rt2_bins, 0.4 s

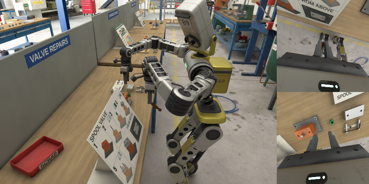R 489 -137 155, 0 1 -100, -17 -98 -1, 36. L 312 217 216, 0 0 -100, 0 -100 0, 11. Base. Camera 287 1079 742, 9 -87 -48, -100 -9 -1

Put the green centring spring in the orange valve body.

0 122 96 71 128 127 146 172 128 128 128 128 128 128 255 128 128 128
